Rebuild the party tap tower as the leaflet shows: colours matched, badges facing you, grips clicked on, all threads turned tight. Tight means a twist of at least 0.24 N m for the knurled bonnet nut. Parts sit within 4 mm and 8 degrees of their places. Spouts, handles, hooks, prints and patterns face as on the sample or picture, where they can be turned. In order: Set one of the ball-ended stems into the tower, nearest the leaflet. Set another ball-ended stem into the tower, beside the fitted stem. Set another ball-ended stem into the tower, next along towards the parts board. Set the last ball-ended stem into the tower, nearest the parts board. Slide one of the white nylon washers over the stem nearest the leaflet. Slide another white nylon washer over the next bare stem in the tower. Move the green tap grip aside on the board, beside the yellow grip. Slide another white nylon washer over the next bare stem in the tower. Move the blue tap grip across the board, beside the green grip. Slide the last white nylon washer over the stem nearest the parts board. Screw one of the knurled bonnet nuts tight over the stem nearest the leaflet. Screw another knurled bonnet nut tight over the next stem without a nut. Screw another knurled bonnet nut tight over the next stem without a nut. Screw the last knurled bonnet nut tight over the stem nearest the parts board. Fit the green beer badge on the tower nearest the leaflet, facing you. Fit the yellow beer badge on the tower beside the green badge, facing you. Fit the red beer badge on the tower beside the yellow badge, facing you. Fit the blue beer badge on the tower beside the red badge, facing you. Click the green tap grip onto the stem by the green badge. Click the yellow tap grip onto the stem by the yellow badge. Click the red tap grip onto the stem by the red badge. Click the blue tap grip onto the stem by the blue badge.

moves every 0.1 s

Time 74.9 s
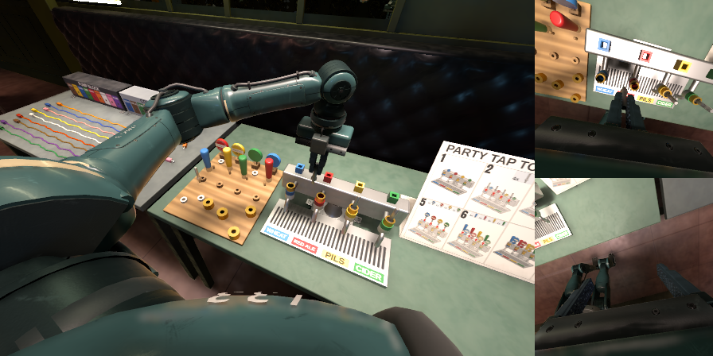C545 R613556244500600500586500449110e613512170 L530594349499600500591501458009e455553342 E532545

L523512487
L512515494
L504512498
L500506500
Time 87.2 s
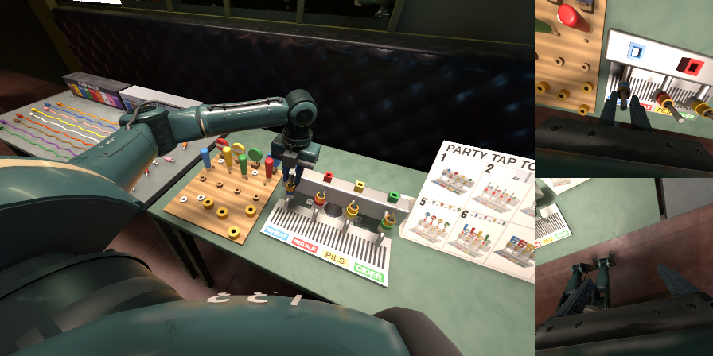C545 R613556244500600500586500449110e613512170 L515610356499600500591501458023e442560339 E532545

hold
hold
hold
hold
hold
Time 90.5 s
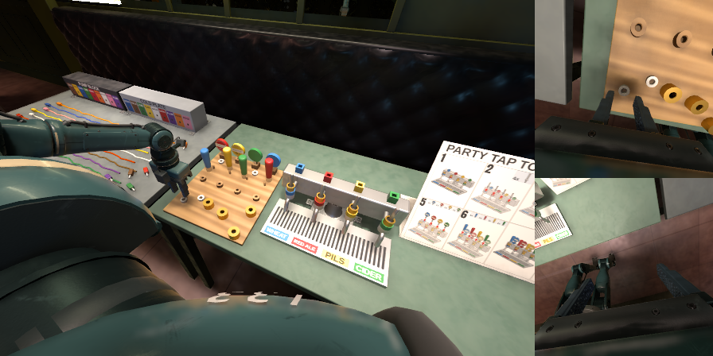C545 R613556244500600500586500449110e613512170 L427636367500600500591500459035e391546311 E532545

L500511500
L500517500
L500519500
L500516499
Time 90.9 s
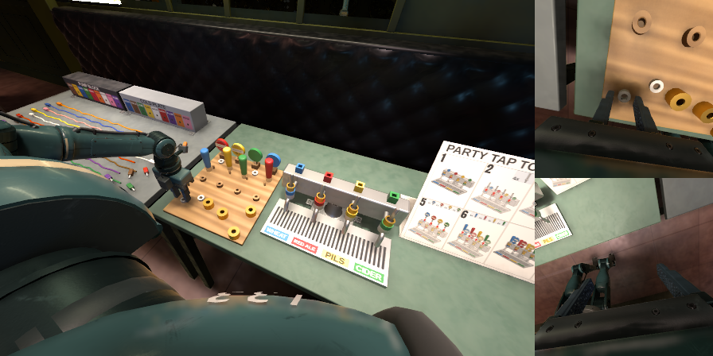C545 R613556244500600500586500449110e613512169 L427643367500600500591500459035e392549312 E532545

L500511500
hold
hold
L501500500
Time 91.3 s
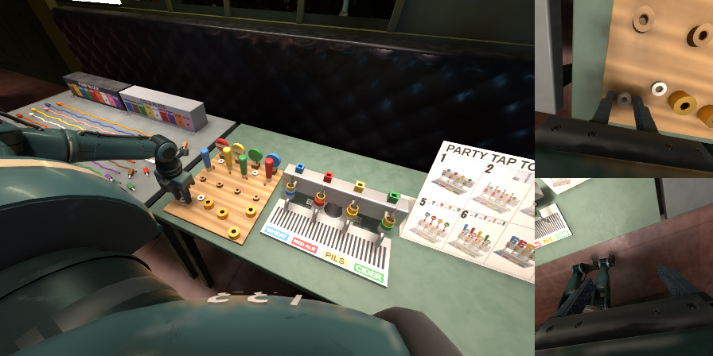C545 R613556244500600500586500449110e613512170 L427645367500600500591500459035e393550313 E532545

L501500500500500500481
hold
hold
hold
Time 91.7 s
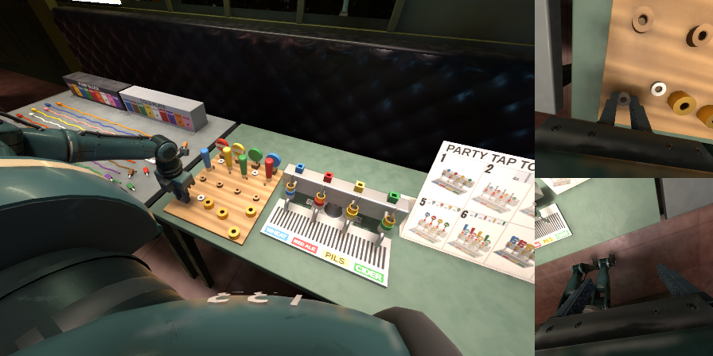C545 R613556244500600500586500449110e613512170 L427645367500600500591500459022e393550313 E532545

hold
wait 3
L500493500
L503485499
L512475497
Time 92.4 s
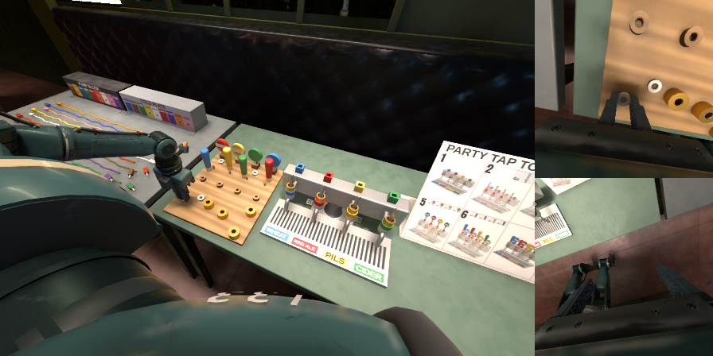C545 R613556244500600500586500449110e613512169 L428641366500600500591500459022e392549312 E532545

L524469494
L538472490
L548479487
L553483486e512507514
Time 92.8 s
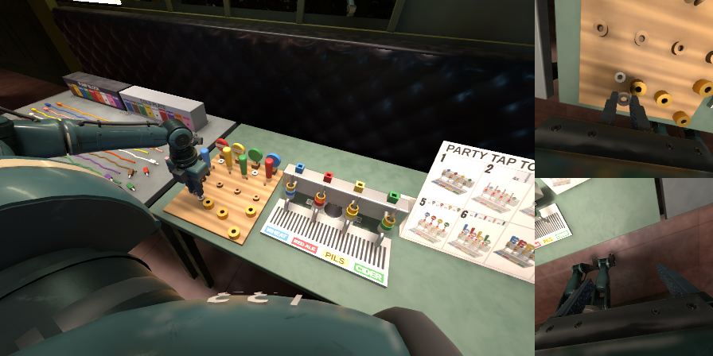C545 R613556244500600500586500449110e613512170 L445630362500600500591500459022e393548313 E532545

L554484486e516508517
L554484486
L554485484
L554485485
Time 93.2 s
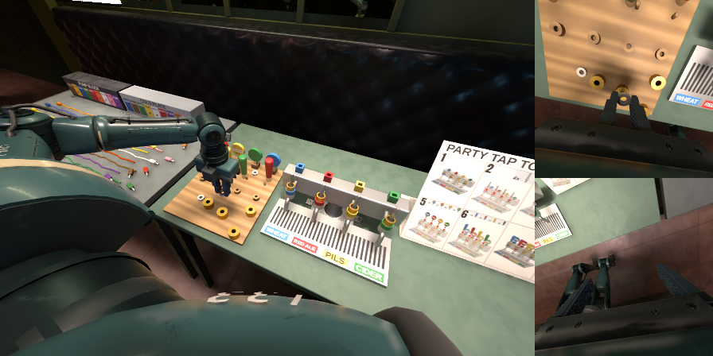C545 R613555244500600500586500449110e613512170 L468623356499600500591500458022e401552321 E532545

L555485485500500499500
L555485486
L554485485
L554485485e542506521
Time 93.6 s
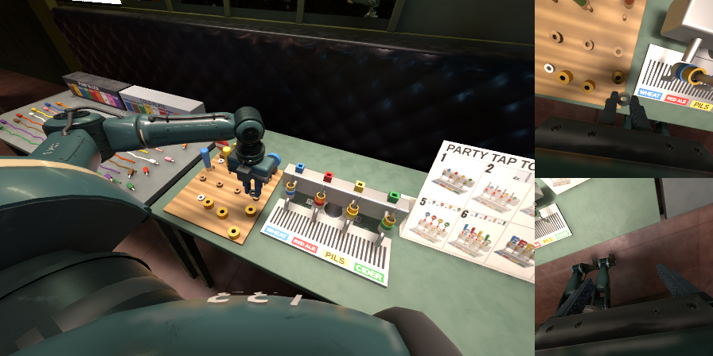C545 R613555244500600500586500449110e613512170 L491616350500600500591500458022e416558331 E532545

L554485485
L554484485
L554485485
L554485485
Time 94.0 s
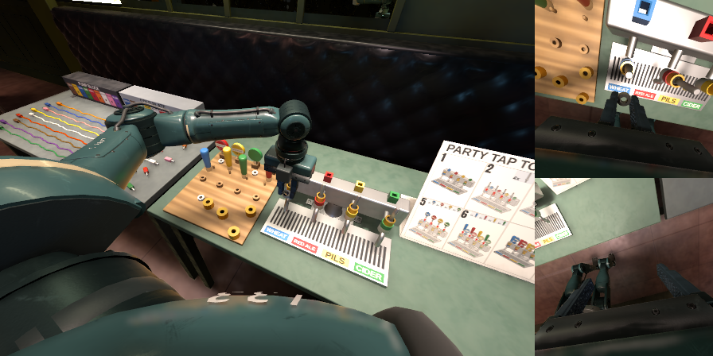C545 R613555244500600500586500449110e613512170 L514609344499600500591501458022e436560338 E532545

L553485485
L553484485
L554484486e554492500
L554484486
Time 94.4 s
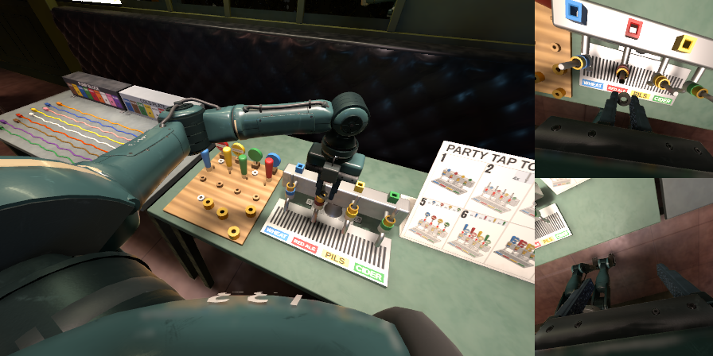C545 R613556244500600500586500449110e613512170 L537603338499600500591501458022e459559340 E532545

L553485485
L553485485
L554485485
L552486486
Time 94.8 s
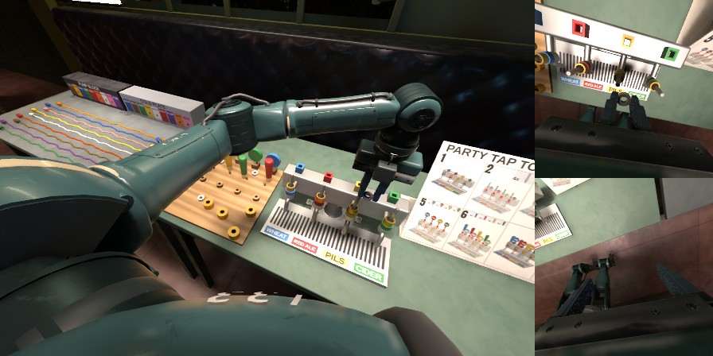C545 R613556244500600500586500449110e613512169 L559596332499600500591501458022e482555335 E532545

L548490487
L537500490
L526510493
L514514497
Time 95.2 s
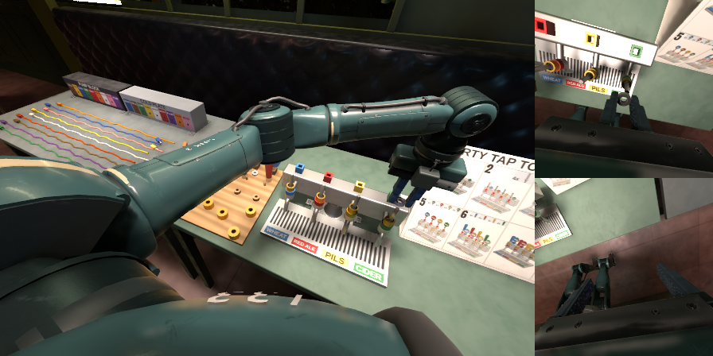C545 R613556244500600500586500449110e613512170 L574597328499600501591501458022e498552327 E532545

L506511499500500500500
L501506500
hold
hold
hold
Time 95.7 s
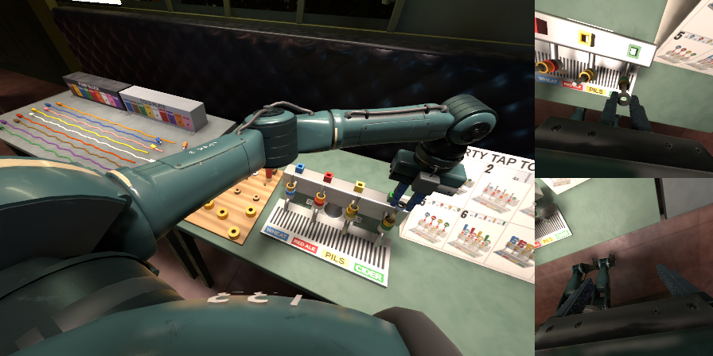C545 R613556244500600500586500449110e613512170 L574600328499600501591501458022e500553325 E532545

L500503500
L500506500
L500509500e498500501
L500510500e500502500
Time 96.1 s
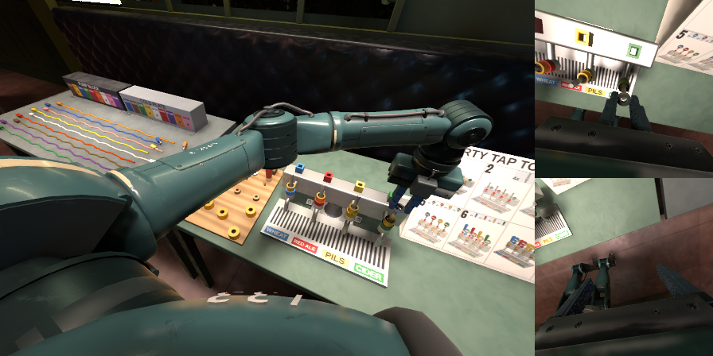C545 R613556244500600500586500449110e613512169 L574602328499600501591501458022e500554325 E532545

L500513501e499506499
L500518500e499510498
L500520500e499509498
L500520500
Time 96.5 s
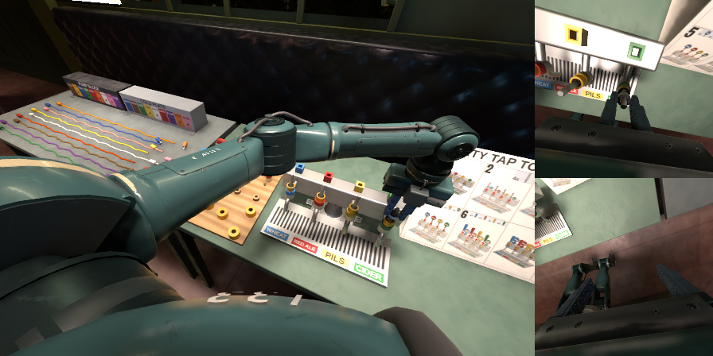C545 R613556244500600500586500449110e613512169 L574610328499600500591501458022e500557325 E532545

L500515500
L500509500
L500504500
hold
hold
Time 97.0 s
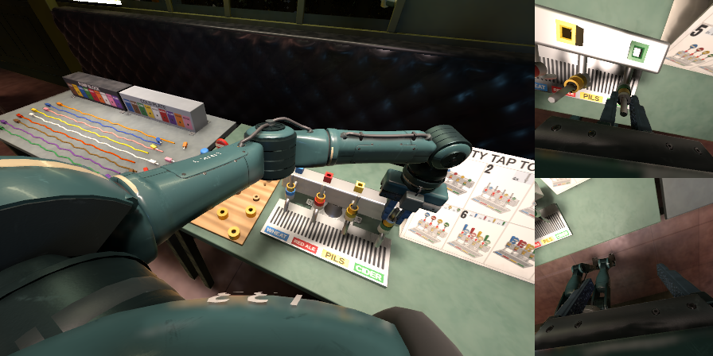C545 R613556244500600500586500449110e613512170 L574613329499600501591501458022e500559324 E532545

hold
L500502500500500500513
hold
hold
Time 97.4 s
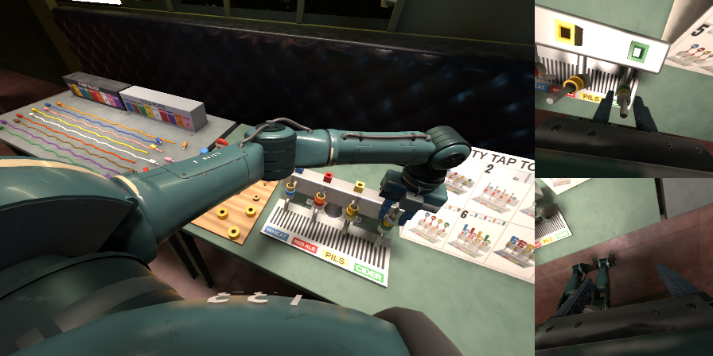C545 R613556244500600500586500449110e613512169 L574613328499600501591501458035e499559324 E532545

hold
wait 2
L500494500
L500485500
L500472500
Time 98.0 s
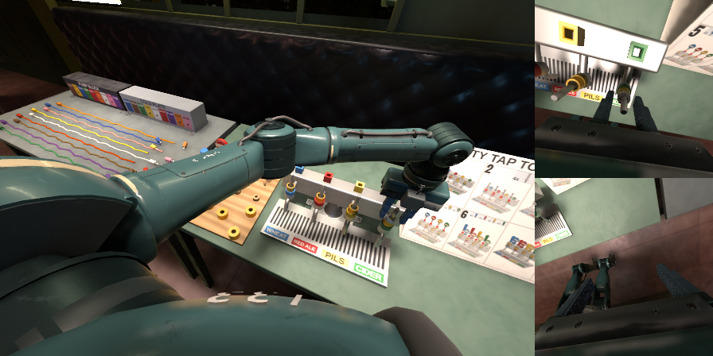C545 R613556244500600500586500449110e613512169 L574610328499600501591501458035e499558325 E532545

L499461501
L491455504500499500500
L480458507500497500500
L464477512500495500500e467493523
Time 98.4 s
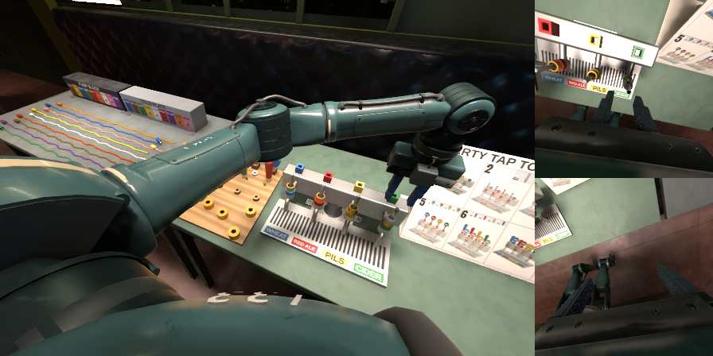C545 R613556244500600500586500449110e613512170 L570593330500600501592501460035e496551329 E532545

L453497515499493500500e454503526
L448509517499492500500
L447512517499492500500
L447513517500492501500
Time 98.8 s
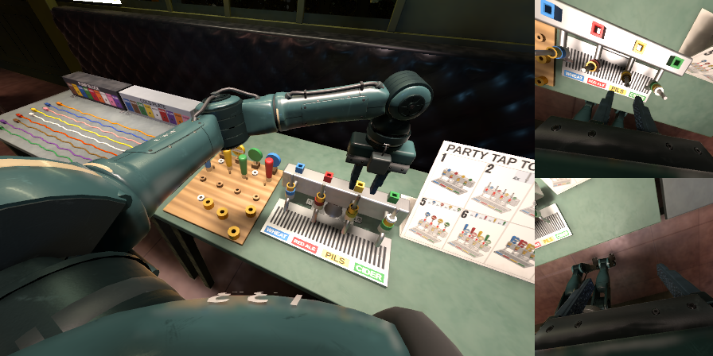C545 R613556244500600500586500449110e613512169 L549594336500600500595500470035e475554338 E532545

L447513516500493501500
L448513516500493501500
L448513517499492500500
L448513517499492500500e447501500
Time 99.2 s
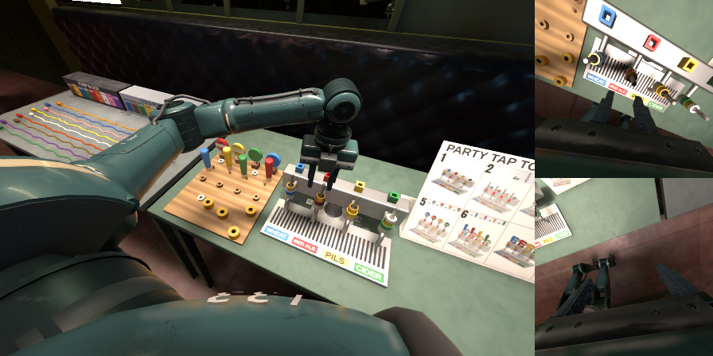C545 R613556244500600500586500449110e613512169 L530599342500600501598500479035e453558341 E532545

L447512517500493501500
L447511517500493501500
L448512517500493500500
L448513517500492500500
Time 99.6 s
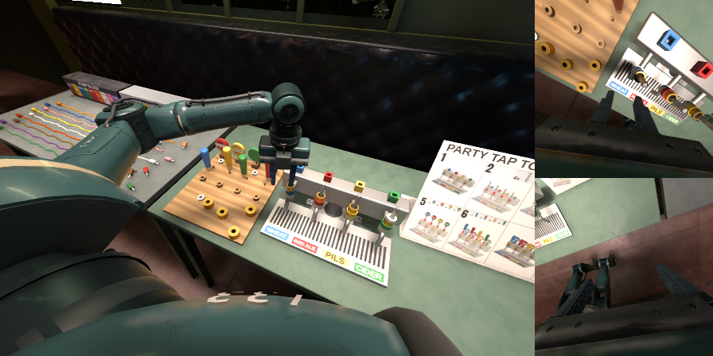C545 R613555244500600500586500449110e613512170 L505604350500600500600500491035e431557337 E532545

L448512516500492501500
L448512516500493501500
L447512517500493500500
L447512517500493500500
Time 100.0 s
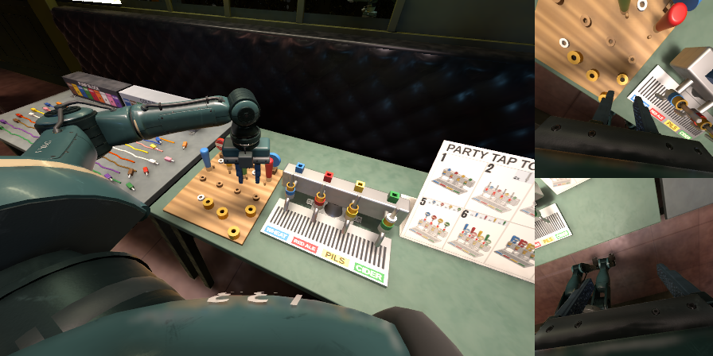C545 R613555244500600500586500449110e613512170 L483610356500600500600500502035e412555329 E532545

L447512517500492500500
L448512517500492501500
L448512517500493501500
L448513516500493500500
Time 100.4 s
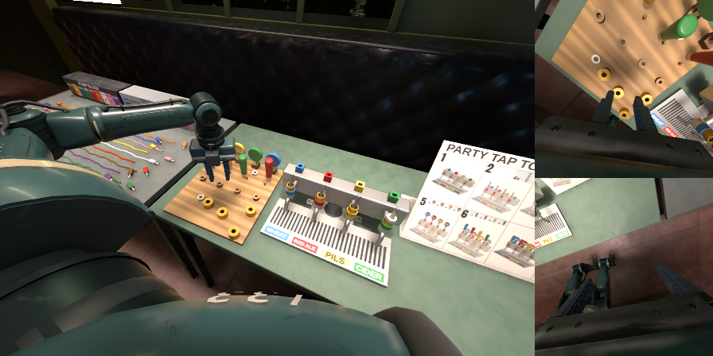C545 R613555244500600500586500449110e613512170 L461615363500600500599500514035e399551320 E532545

L450516515500493500500
L459525513500494501500
L470533509500496501500
L484534505500498500500
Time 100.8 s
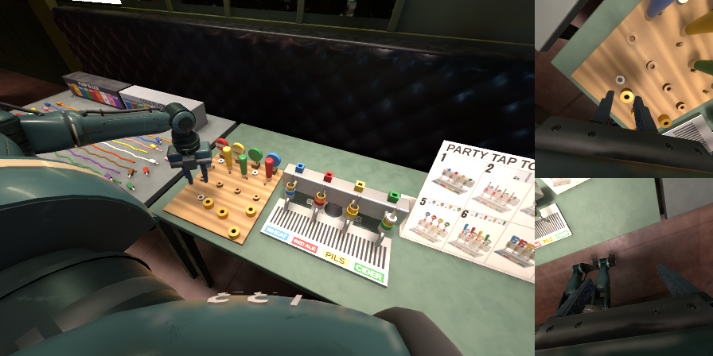C545 R613555244500600500586500449110e613512170 L443625368500600499598500522035e395549315 E532545

L493530502
L499522500
L501513500
L501506500e502499502
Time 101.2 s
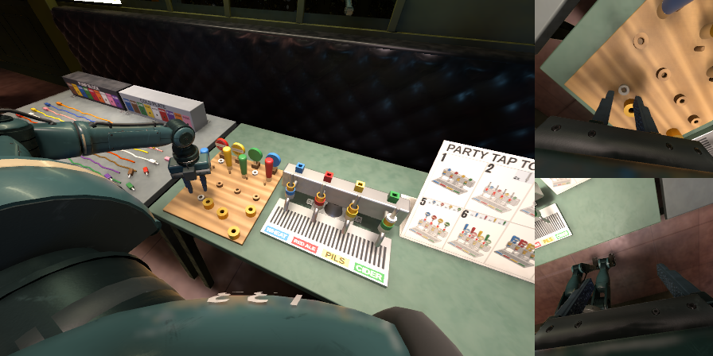C545 R613555244500600500586500449110e613512169 L441634369500600499597500523035e396552316 E532545

hold
hold
hold
hold
L500504500
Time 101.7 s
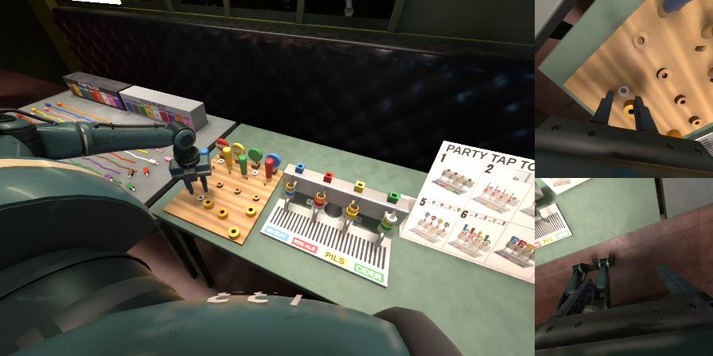C545 R613556244500600500586500449110e613512170 L441636369500600499597500523035e396552317 E532545

L500510500
L500517500
L500520499
L499516499
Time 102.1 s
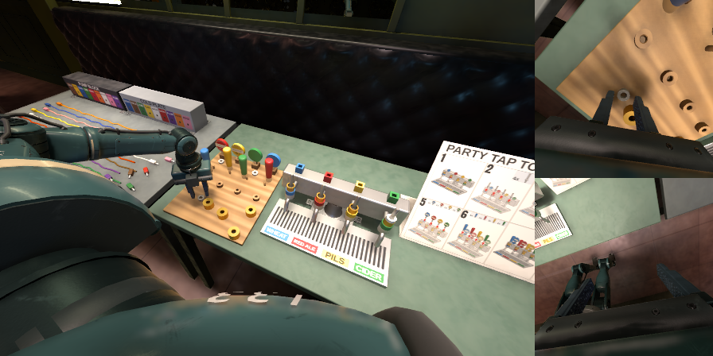C545 R613556244500600500586500449110e613512169 L441642369500600499597500523035e398554318 E532545

L500510500
L500505501
hold
L500500500
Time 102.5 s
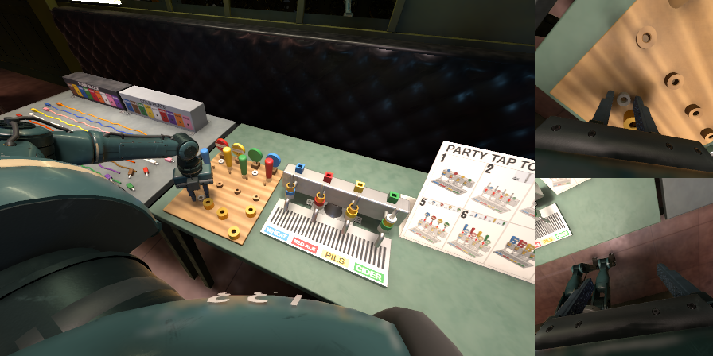C545 R613556244500600500586500449110e613512170 L441645369500600499597500523035e398555318 E532545

L500500500500500500481
L500500500
hold
hold
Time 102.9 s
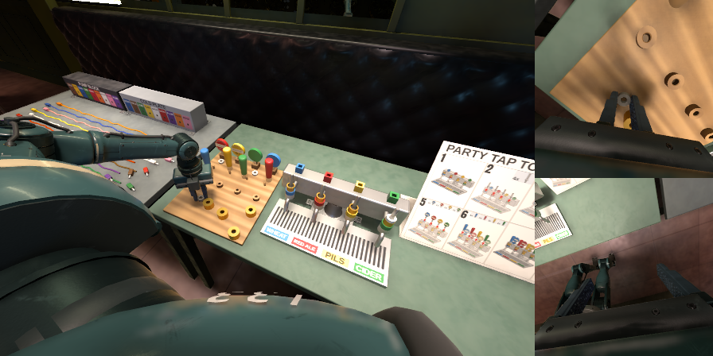C545 R613556244500600500586500449110e613512169 L441645369500600499597500523022e398555318 E532545

hold
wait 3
L500493500
L500485500
L500472500
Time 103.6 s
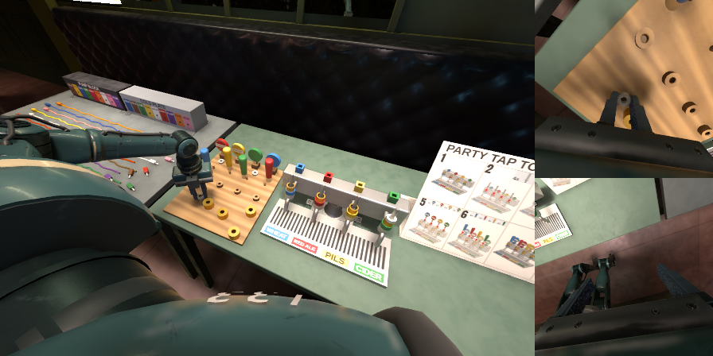C545 R613556244500600500586500449110e613512169 L441642369500600500597500523022e397554317 E532545

L502461499
L508453498500500500500
L518453495500501500500
L532462492500502500500
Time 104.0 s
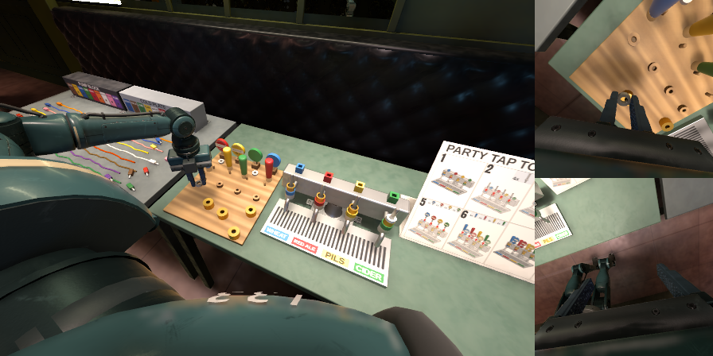C545 R613556244500600500586500449110e613512170 L445624368500600500598500522022e395549316 E532545

L544473488500503500500
L550481486500503500500
L552484485500503500500e523509520
L552485485500504500500e527508522
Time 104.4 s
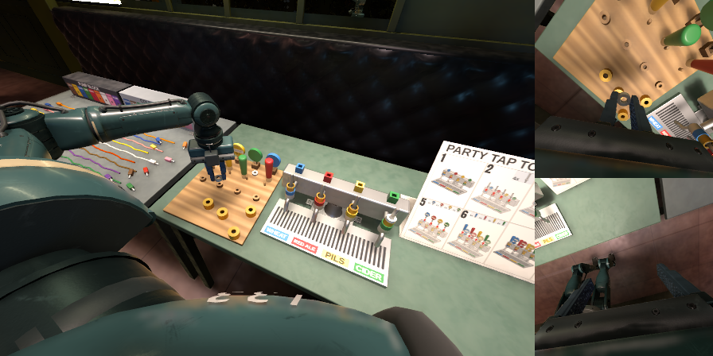C545 R613556244500600500586500449110e613512170 L462615363500600500598500519022e402552322 E532545

L552485485500504500500e530508522
L552485485499504500500
L552484486499503499500
L552485485500503499500
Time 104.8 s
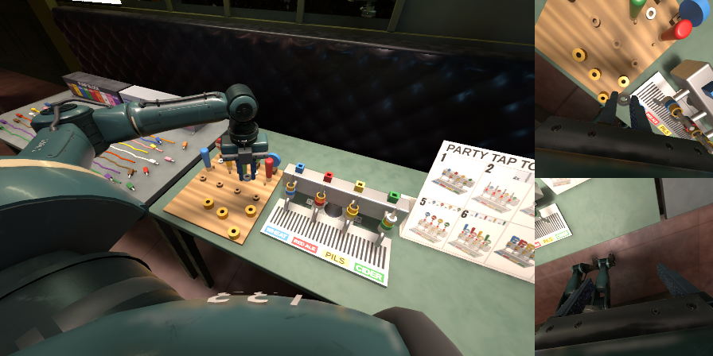C545 R613555244500600500586500449110e613512170 L487607356500600500599500512022e416555332 E532545

L552485485500504500500
L552484485500504500500
L552485485500503500500
L552485485500503499500e549496511
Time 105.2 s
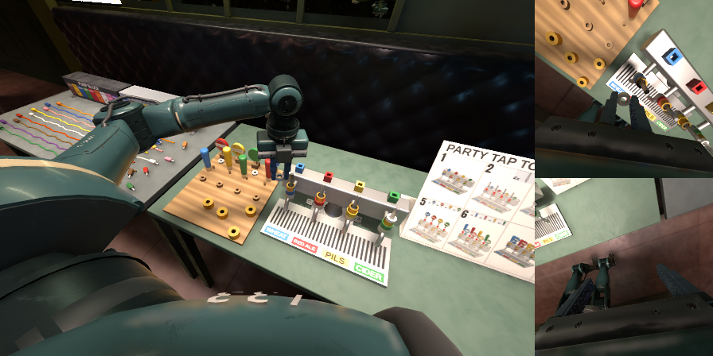C545 R613555244500600500586500449110e613512170 L509600350499600500600501507022e435557339 E532545

L552485485500504499500
L552484485500504500500
L552485485500504500500
L552484485500504500500
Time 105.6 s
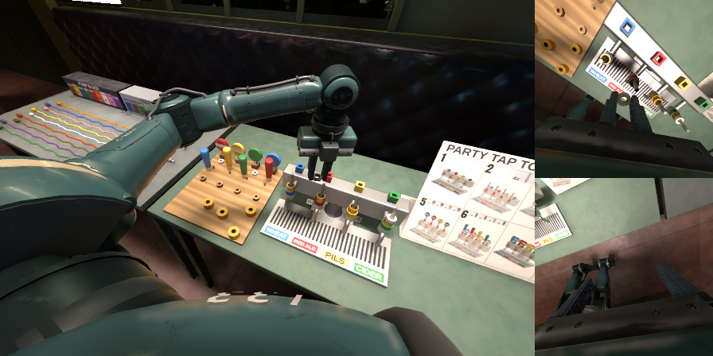C545 R613556244500600500586500449110e613512170 L531594344499600500600501501022e458555341 E532545

L550486485500504499500
L547495486500503499500
L542505488500503500500
L528517492
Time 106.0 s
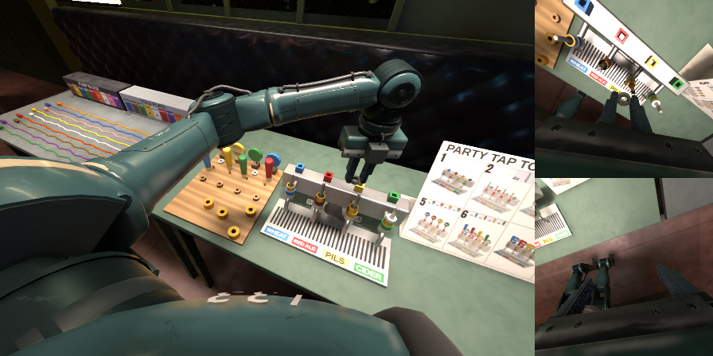C545 R613556244500600500586500449110e613512170 L551591339499600500600501497022e478553338 E532545

L514523496501501499500
L503521499
L500513500e499504500
L499506500e499499501
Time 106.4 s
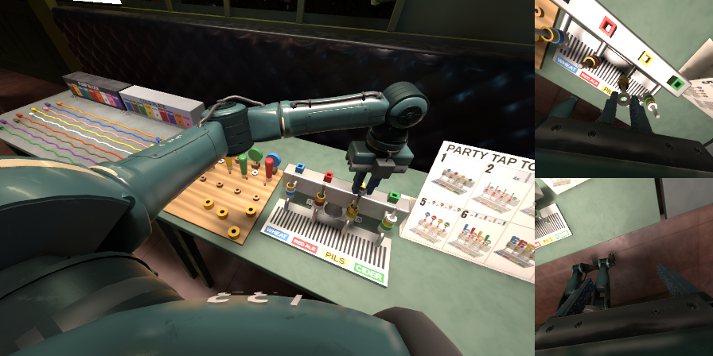C545 R613556244500600500586500449110e613512169 L555598338500600501600500496022e480556336 E532545

L500502500
hold
hold
L500503500
L500506500
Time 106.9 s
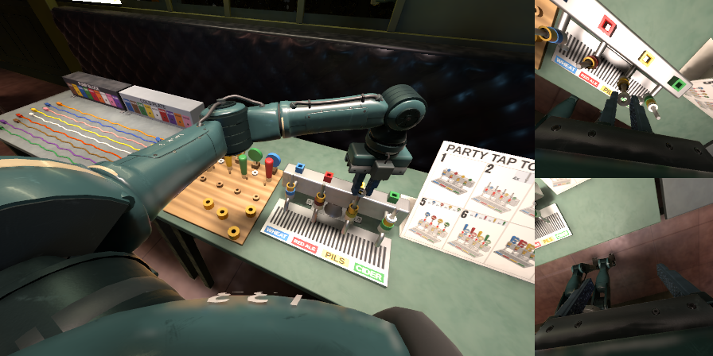C545 R613556244500600500586500449110e613512170 L554600338500600501600500496022e480556336 E532545

L500508500
L500509500
L500514500
L500518500
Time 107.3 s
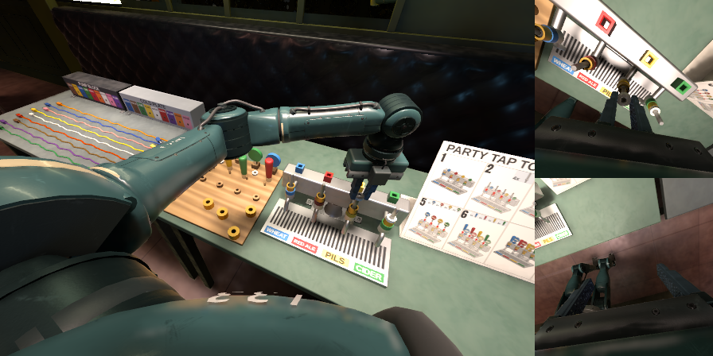C545 R613556244500600500586500449110e613512170 L554604338500600501600500496022e480558336 E532545

L500520500
L500520500
L500515500
L500510500
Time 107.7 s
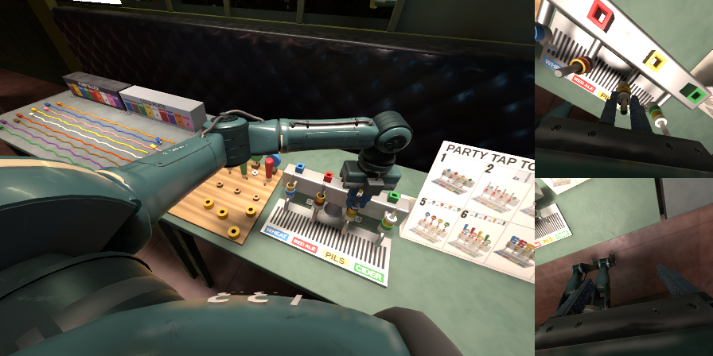C545 R613556244500600500586500449110e613512170 L554612338500600501600500496022e479562335 E532545

L500504500
hold
hold
L500502500500500500513
